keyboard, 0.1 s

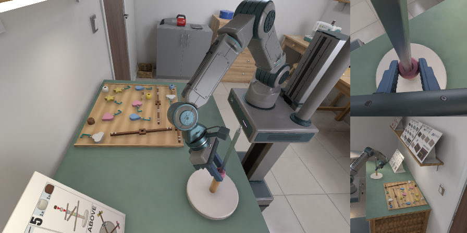R 177 466 302, 60 75 -27, -40 -1 -92, 31. Base. Camera 597, 5 64 77, 100 -8 0

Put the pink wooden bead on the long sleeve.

> z13
